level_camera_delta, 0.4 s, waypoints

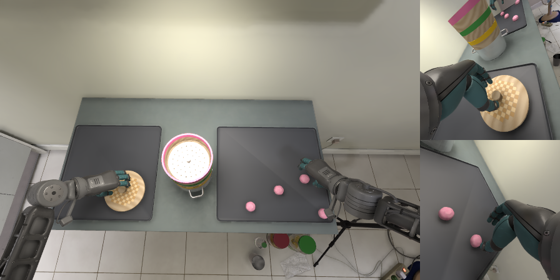R 365 732 145, 18 98 10, -49 0 87, 55, tips 15 12 125, 24 82 126, 6 82 125, -10 40 66. L -334 743 99, 0 100 0, -87 0 -49, 47, tips 15 -15 124, 21 -78 125, 3 -77 125, -12 -78 122. Base. Head 0 69. Camera 818, 0 93 36, 100 0 0

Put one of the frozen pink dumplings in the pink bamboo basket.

R512528499500500500501t500500500i500500499m500501501r500500500 L499500500500500500499t500500500m500501500r500499500 B500500500
